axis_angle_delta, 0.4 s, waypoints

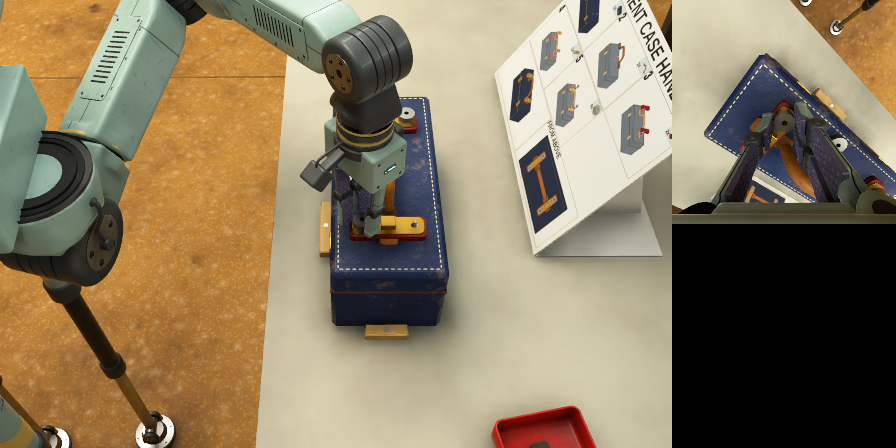R 591 20 963, 0 0 -100, -58 81 0, 23. Base. Camera 521 -524 1639, 4 62 -78, 100 -8 -1

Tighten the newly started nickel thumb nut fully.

position: -0.1 0.0 0.0; rotation: 0.00 0.00 -1.00 40.0; gripper: 1.7
